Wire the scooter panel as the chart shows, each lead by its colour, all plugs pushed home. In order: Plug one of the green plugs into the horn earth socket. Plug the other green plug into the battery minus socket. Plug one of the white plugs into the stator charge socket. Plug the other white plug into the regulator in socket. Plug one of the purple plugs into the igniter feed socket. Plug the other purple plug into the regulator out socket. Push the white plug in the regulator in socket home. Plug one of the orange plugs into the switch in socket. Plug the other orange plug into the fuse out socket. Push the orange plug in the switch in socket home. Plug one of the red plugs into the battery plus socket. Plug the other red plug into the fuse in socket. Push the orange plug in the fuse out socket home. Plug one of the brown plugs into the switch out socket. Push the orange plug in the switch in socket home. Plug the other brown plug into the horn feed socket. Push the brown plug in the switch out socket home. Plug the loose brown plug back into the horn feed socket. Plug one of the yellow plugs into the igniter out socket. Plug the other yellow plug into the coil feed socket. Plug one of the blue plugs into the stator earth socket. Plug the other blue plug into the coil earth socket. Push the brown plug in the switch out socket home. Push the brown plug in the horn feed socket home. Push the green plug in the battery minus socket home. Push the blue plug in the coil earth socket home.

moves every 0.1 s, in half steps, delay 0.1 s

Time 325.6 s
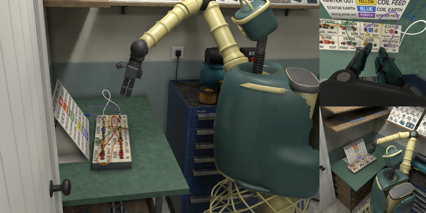C523 R453642639474597502510501599025e553538707

R407492571501512487500e452534509
R408498575500512489500e450526493
R408500575499512490500
R408500572499512490500
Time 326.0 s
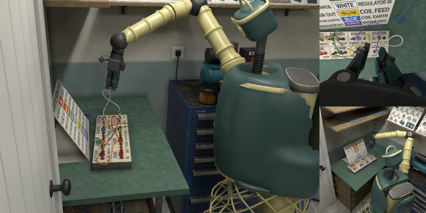C523 R433641655484599503519500598026e543545707

R410500574500512489500e441542495
R411500575500512489500e436546493
R408502575499514490500e433550490
R408502572499512490500
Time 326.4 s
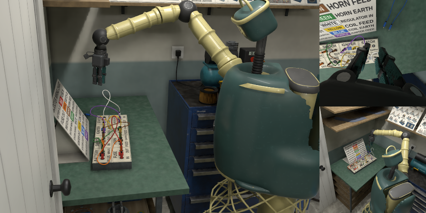C523 R414641671494600502528500596026e529555706

R410508571499512490500
R411518570499512490500
R417540561499510493500e422578476
R424566548500506497500
